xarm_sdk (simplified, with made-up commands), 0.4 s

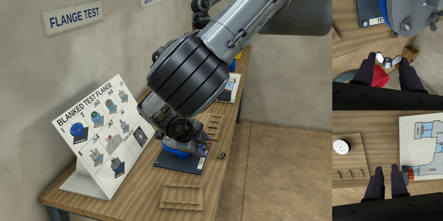R 336 -398 214, 0 0 -100, 10 -99 0, 17. L 202 166 129, -34 -61 -72, -5 -75 66, 46. Base. Camera 74 893 636, 29 -84 -45, -95 -32 -3
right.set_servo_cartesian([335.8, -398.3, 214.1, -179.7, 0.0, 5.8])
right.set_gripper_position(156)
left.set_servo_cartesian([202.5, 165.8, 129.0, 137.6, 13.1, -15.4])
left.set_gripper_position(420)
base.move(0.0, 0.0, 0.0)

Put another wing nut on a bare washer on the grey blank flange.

right.set_servo_cartesian([336.1, -398.5, 214.3, -179.8, 0.0, 5.8])
left.set_servo_cartesian([251.9, 152.1, 164.3, 124.9, -21.9, -29.7])
left.set_gripper_position(331)
base.move(0.0, -0.1, 0.0)
